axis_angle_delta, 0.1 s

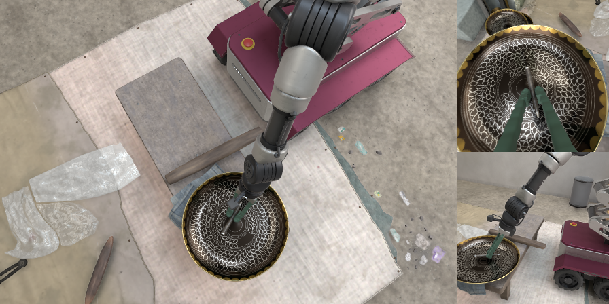R 616 374 39, 42 18 -89, 39 -92 0, 10. Camera 660 408 1023, -14 -21 -97, -83 56 0

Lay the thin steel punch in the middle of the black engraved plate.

position: 0.0 0.0 -0.9; rotation: 0.00 -0.62 0.79 0.5; gripper: 3.2
